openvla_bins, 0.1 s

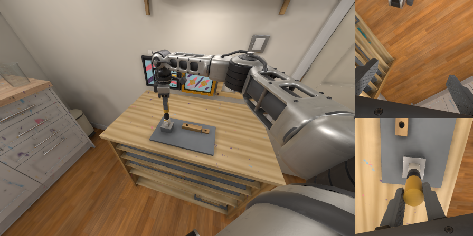R -57 -64 588, 0 76 65, 4 65 -76, 28. L -363 160 156, 0 76 65, -89 30 -34, 110. Base. Head -27 41. Camera 515, 0 -76 -65

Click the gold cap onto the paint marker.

128 129 129 128 128 128 0 128 128 128 128 128 128 255 128 128 128 128 128
